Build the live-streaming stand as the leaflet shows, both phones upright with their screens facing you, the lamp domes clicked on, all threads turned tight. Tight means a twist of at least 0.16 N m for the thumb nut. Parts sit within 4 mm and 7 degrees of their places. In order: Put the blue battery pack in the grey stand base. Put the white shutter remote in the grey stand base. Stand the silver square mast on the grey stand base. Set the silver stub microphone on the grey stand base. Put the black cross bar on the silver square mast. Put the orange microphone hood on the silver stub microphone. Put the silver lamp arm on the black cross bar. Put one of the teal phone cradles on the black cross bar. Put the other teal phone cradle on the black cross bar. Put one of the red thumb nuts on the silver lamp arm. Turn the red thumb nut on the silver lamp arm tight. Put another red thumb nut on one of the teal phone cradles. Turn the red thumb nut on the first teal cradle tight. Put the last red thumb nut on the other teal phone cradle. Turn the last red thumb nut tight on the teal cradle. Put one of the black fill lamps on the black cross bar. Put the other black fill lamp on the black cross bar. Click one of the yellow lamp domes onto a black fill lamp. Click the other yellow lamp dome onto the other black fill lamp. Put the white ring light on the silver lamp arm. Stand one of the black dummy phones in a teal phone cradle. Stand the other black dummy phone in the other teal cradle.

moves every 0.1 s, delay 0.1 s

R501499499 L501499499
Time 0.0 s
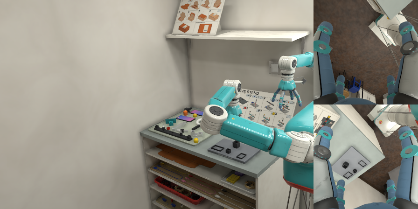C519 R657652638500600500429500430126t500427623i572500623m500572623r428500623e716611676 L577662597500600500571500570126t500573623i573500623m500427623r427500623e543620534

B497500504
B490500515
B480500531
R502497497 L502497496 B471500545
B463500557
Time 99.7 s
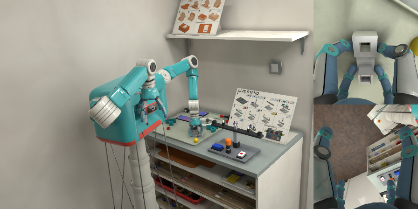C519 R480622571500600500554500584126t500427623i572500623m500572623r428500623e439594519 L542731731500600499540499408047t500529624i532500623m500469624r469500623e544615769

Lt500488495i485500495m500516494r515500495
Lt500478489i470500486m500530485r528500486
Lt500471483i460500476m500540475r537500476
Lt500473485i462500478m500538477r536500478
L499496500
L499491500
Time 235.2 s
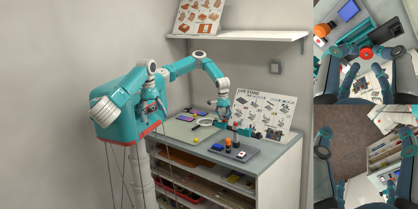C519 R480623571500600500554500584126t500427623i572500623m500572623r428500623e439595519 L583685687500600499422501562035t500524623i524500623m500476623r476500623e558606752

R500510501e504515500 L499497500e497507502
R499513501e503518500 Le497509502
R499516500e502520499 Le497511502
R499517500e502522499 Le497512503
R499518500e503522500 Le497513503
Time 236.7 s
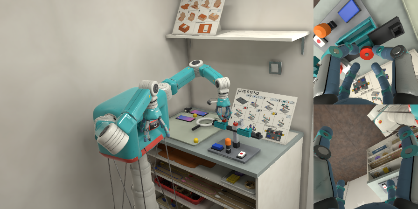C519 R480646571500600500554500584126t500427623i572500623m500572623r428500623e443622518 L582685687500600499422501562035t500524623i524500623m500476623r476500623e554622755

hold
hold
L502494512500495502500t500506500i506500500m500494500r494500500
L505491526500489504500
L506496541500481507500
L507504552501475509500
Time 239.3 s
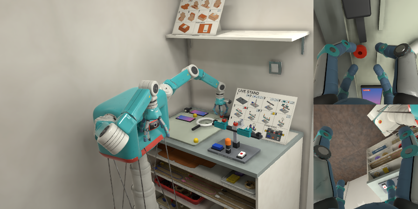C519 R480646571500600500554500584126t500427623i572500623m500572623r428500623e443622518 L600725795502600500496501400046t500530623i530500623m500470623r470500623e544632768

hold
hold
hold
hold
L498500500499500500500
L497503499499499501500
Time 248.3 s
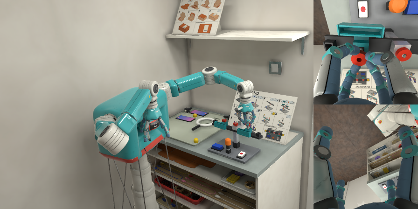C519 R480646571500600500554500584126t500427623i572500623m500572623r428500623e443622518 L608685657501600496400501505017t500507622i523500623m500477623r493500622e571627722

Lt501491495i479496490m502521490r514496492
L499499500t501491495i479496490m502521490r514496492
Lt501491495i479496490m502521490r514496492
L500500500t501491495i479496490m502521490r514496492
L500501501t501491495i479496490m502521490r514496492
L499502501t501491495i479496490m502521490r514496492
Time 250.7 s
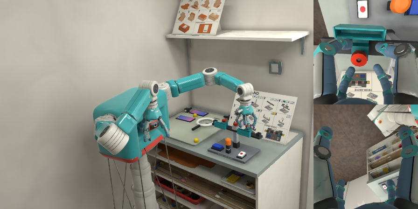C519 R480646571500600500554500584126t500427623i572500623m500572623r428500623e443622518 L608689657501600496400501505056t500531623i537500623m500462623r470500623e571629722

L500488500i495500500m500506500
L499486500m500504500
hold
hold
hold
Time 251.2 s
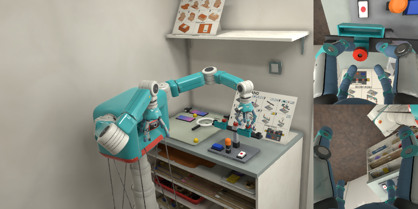C519 R480646571500600500554500584126t500427623i572500623m500572623r428500623e443622518 L608685657501600496400501505051t500532623i532500623m500468623r469500623e571627722

L500499501500486499500t500495500i495500500m500505500r505500500
L499498500500470499500
L499498500500456500500t500495500m500505500r505500500
L500499499500447500500t500498500m500502500r502500500
L500499499500444500500t500496499i494500498m500506498r507500498e500493494
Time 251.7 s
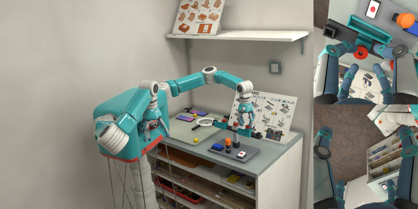C519 R480646571500600500554500584126t500427623i572500623m500572623r428500623e443622518 L608685657503600497410501457041t500527623i528500623m500473623r473500623e571627722

L500498499500443500500t500498500i497500500m500502500r502500500
L500498500499442499500t500496499i494500499m500506499r507500498
L500499500499442499500t500500501i500500501m500500501r499500501
L500498500499443500500
L500498499500443500500r497500501
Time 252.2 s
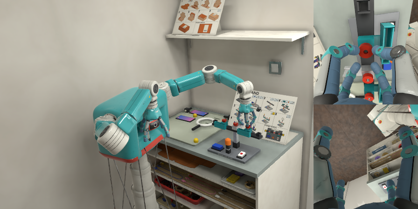C519 R480646571500600500554500584126t500427623i572500623m500572623r428500623e443622518 L609685656504600500495500400033t500524623i523500622m500477623r478500623e571625720

L500499499500443500500t500501500
L500499500499443499500e499494496
L500498500499443499500
L500498500499443499500
L500499499499443500500
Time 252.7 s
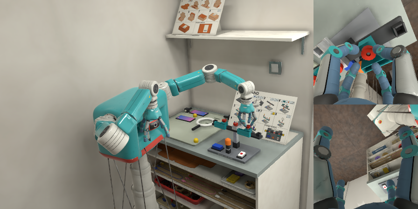C519 R480646571500600500554500584126t500427623i572500623m500572623r428500623e443622518 L609685656502600502585499448036t500525623i524500623m500476623r475500623e571623717

L501498499499442500500
L501498500499443499500
L500498500499443499500
L500498500498443499500e499494499
L500498499498445499500
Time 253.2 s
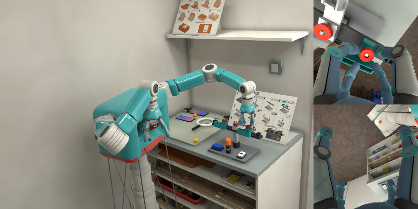C519 R480646571500600500554500584126t500427623i572500623m500572623r428500623e443622518 L610685656500600501586499550036t500525623i524500623m500476623r475500623e571622716

L499499500499452500500
L500500500499463500500
L500502500499479500500
L499505501
L499507501
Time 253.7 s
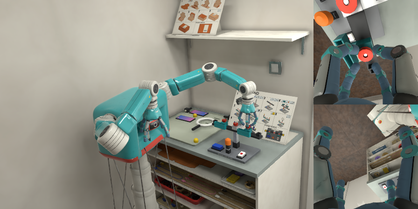C519 R480646571500600500554500584126t500427623i572500623m500572623r428500623e443622518 L610686655500600499537501593036t500525623i524500623m500476623r475500623e570620715

L499507501
hold
hold
hold
Lt500495500i495500500m500505500r505500500
L500499500
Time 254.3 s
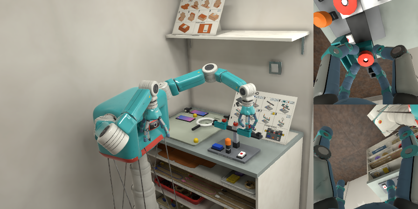C519 R480646571500600500554500584126t500427623i572500623m500572623r428500623e443622518 L610689655500600499537501593036t500525623i524500623m500476623r475500623e571621715

Lt500494500i495500500m500505500r505500500
Lt500494500i495500500m500505500r506500500
Lt500495500i495500500m500505500r505500500
Lt500499500i495500500m500501500r506500500
Lt500496497i494500497m500506497r506500497
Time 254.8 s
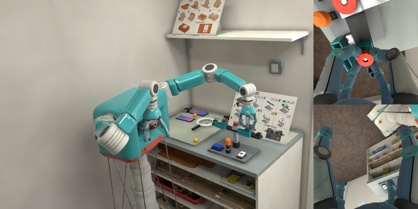C519 R480646571500600500554500584126t500427623i572500623m500572623r428500623e443622518 L610689655500600499537501593023t500518624i518500624m500481624r482500624e571621715

Lt500490495i487500493m500515493r514500493
Lt500485492i480500488m500521488r521500487
Lt500485492i479500488m500521488
L499498501500508500500
L499498501500521500500
L499498500500535500500
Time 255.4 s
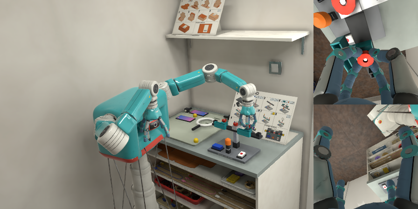C519 R480646571500600500554500584126t500427623i572500623m500572623r428500623e443622518 L610689655500600499542501591020t500516623i517500623m500483623r484500623e571621715

L499498500500547500500
L499498500500554500500
L500499501500555500500
L500499501500556499500e500501501
L499498500500557499500
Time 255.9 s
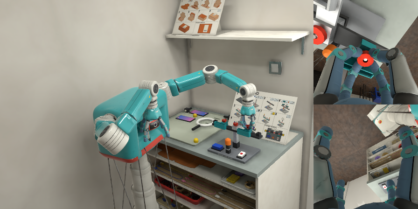C519 R480646571500600500554500584126t500427623i572500623m500572623r428500623e443622518 L610689655500600500596500528020t500516623i517500623m500483623r483500623e571624716

L499498500500556500500
L499499501500556500500
L499499501500556500500
L499498500500556500500
L499498500500556500500
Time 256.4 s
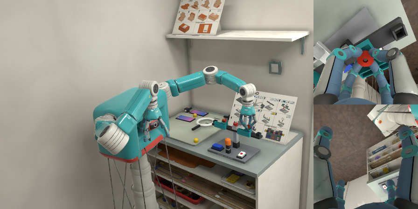C519 R480646571500600500554500584126t500427623i572500623m500572623r428500623e443622518 L610689655500600499572499430020t500516623i517500623m500483623r483500623e571626717

L500499500500556500500
L500499501500556500500
L499498500500556500500e500500500
L499498500500556500500
L499498500500556500500
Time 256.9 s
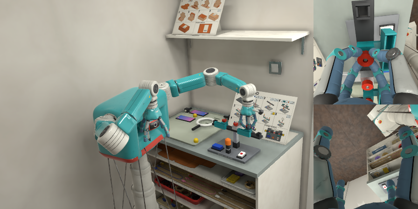C519 R480646571500600500554500584126t500427623i572500623m500572623r428500623e443622518 L610689655500600499476499403020t500516623i517500623m500483623r483500623e572628717

L499499501500557500500
L499498501500557500500
L499498501500556500500
L499499500500556500500
L500499500500556500500
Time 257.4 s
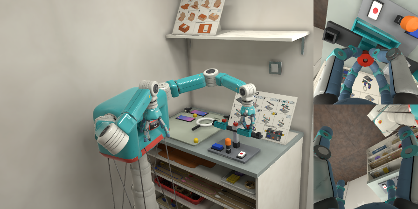C519 R480646571500600500554500584126t500427623i572500623m500572623r428500623e443622518 L610689655500600499404500473020t500516623i517500623m500483623r483500623e572630718

L500498500500556500500e500500499
L499498501500551500500
L499498501500542499500
L499498500500528499500
L499499500500513500500
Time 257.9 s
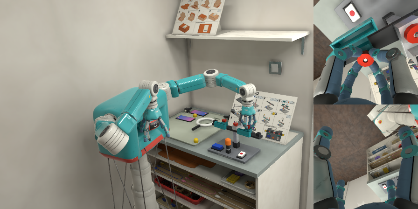C519 R480646571500600500554500584126t500427623i572500623m500572623r428500623e443622518 L610689655500600499422501563020t500516623i517500623m500483623r483500623e572631718

hold
hold
hold
L500497501t500493497i489500495m500511495r511500495
Lt500501500i499500500m500501500r501500500
L499498500t500501500i501500500m500499500r499500500
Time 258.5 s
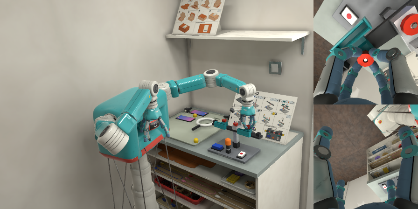C519 R480646571500600500554500584126t500427623i572500623m500572623r428500623e443622518 L610689655500600499430501571021t500517623i517500623m500483623r483500623e572631718

L499499500500498500500t500502500i502500500m500497500r498500500
L499499500500486500500t500503499i503500499m500497499r497500499
L499499501500472500500t500505500i505500500m500495500r495500500
L499498501500458500500m500496500r495500500
L500498501500449500500
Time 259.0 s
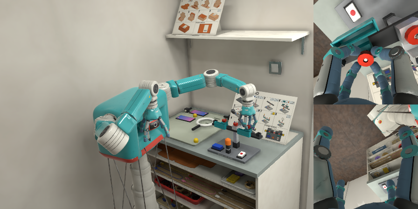C519 R480646571500600500554500584126t500427623i572500623m500572623r428500623e443622518 L610689655500600499412501548031t500522623i522500623m500478623r478500623e572631718

L500499501500445500500
L499499501500444500500t500501500e499495500
L499498501500443499500
L499498500500444499500
L499499500499444500500
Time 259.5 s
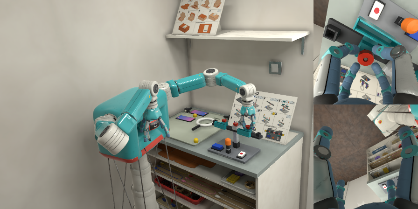C519 R480646571500600500554500584126t500427623i572500623m500572623r428500623e443622518 L610689655501600500414500449035t500524623i524500623m500476623r476500623e572629717

L500499500499444500500
L500498501500444500500
L499498501500444500500e499494499
L499498501500443500500
L499498501500444500500
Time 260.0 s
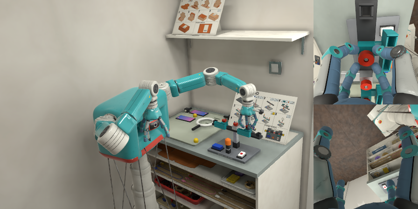C519 R480646571500600500554500584126t500427623i572500623m500572623r428500623e443622518 L610689655500600500501500400035t500524623i524500623m500476623r476500623e572627717

L499499500500444500500
L500499500500444499500
L500498500500444499500
L499498501500444500500e499494498
L499499501499443500500
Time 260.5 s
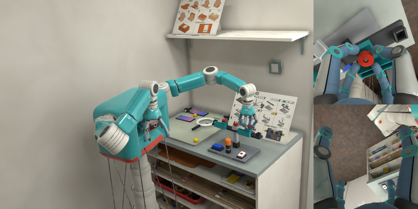C519 R480646571500600500554500584126t500427623i572500623m500572623r428500623e443622518 L610689655500600500587499451035t500524623i524500623m500476623r476500623e571626716

L499498500499443500500
L499498500500444500500
L499498501500444500500
L499499500500444500500
L499499500500446500500e499494497
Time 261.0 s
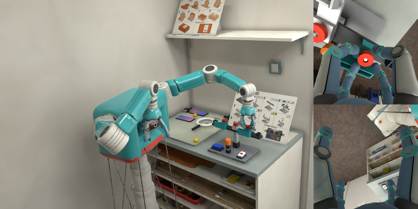C519 R480646571500600500554500584126t500427623i572500623m500572623r428500623e443622518 L610689655500600499585500552035t500524623i524500623m500476623r476500623e571623716

L500499501500453500500
L499498501500464500500
L499498500500480500500
hold
hold
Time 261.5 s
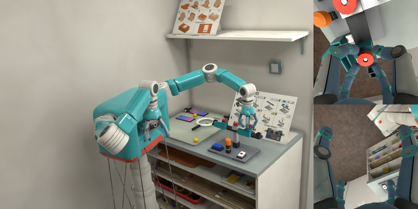C519 R480646571500600500554500584126t500427623i572500623m500572623r428500623e443622518 L610689655500600499536500593035t500524623i524500623m500476623r476500623e571621715

L499499501500500500500
hold
Lt500496500i496500500m500504500r504500500
Lt500495500i495500500r505500500
Lt500495500i495500500m500505500r505500500
Lt500495500i495500500m500505500r505500500
Lt500495500i494500500m500505500r505500500
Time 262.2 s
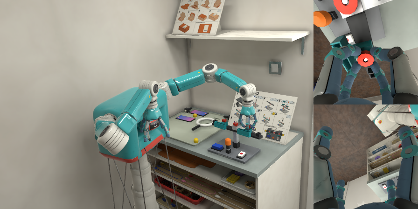C519 R480646571500600500554500584126t500427623i572500623m500572623r428500623e443622518 L610689655500600500536500593026t500519623i520500623m500480623r480500623e571621715

Lt500497499i495500498m500504498r505500498
Lt500492496i488500494m500512494r513500494
Lt500487493i480500489m500520489r520500489
L500499500500502500500t500486492i479500488m500521488r521500488
L500498500500514500500
L499498500500528500500m500520489
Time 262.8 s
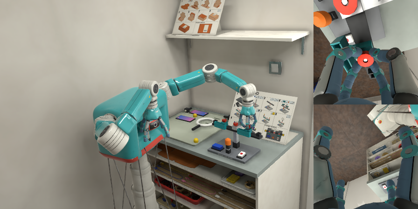C519 R480646571500600500554500584126t500427623i572500623m500572623r428500623e443622518 L610689655500600500537500593022t500517623i518500623m500481622r482500623e571621715

L499498500500542500500
L499498500500552500500
L499498500499555500500
L499498500499556500500
L499498501500557500500
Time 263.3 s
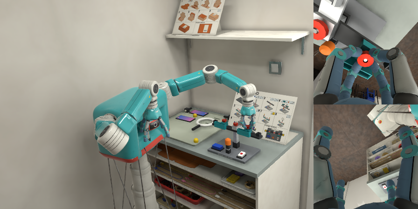C519 R480646571500600500554500584126t500427623i572500623m500572623r428500623e443622518 L610689655500600499592500539022t500517622i518500623m500482622r482500623e571624716

L499498501500556499500e500500501
L499499501500555499500
L499498501500556500500
L499498501500556500500
L499499501500556500500
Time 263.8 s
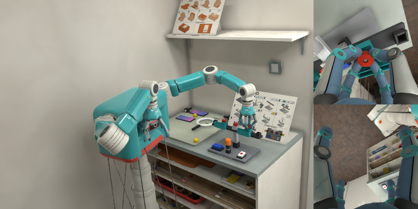C519 R480646571500600500554500584126t500427623i572500623m500572623r428500623e443622518 L610689655500600499580499439022t500517622i517500623m500482622r482500623e571625717

L499499501500556500500
L499499501501556500500
L499499501500556500500
L499499501500556500500
L499498501500556500500e500500500
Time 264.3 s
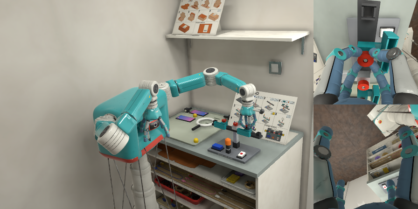C519 R480646571500600500554500584126t500427623i572500623m500572623r428500623e443622518 L610689655500600499487499401022t500517622i517500623m500482622r482500623e572628717

L499498501500556500500
L500499501500556500500
L500499501500556500500
L500499501500556500500
L499499500500556500500
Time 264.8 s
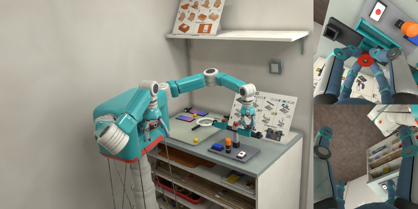C519 R480646571500600500554500584126t500427623i572500623m500572623r428500623e443622518 L610689655500600499408500462022t500517622i517500623m500482622r482500623e572629718

L499498500500556500500
L499498501500555499500
L500499501500547499500e500499500
L500498500500536500500
L499498500500520500500
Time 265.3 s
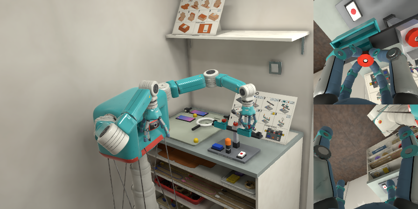C519 R480646571500600500554500584126t500427623i572500623m500572623r428500623e443622518 L610689655500600499418501557022t500517622i517500623m500482622r482500623e572631718

L499499500500507500500
hold
hold
L499498501t500490495i484499492m500515493r515499493
L499497501t500497499i494500498m500505498r505500498
Lt500501500i501500500m500499500r499500500
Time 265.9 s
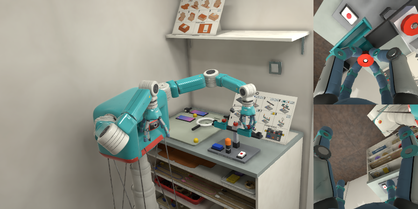C519 R480646571500600500554500584126t500427623i572500623m500572623r428500623e443622518 L610689655500600499429501571022t500517622i518500623m500482622r482500623e572631718

L500499500500498500500t500502500i502500500m500498500r498500500
L500499500500486500500t500503500i503500500m500497500r497500500
L499499500500472500500t500503500i503500500m500497500r497500500
L499499500500458500500t500503500i504500500
L499499501500449500500t500503500r498500500
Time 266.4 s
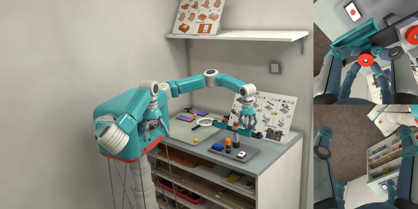C519 R480646571500600500554500584126t500427623i572500623m500572623r428500623e443622518 L610689655500600499412501547030t500521623i521500623m500478623r478500623e572631718

L499498501500445500500m500499500r498500500
L499498500500444500500
L499498500500444500500m500499500e499493499
L499498500500444500500
L499498500500443500500
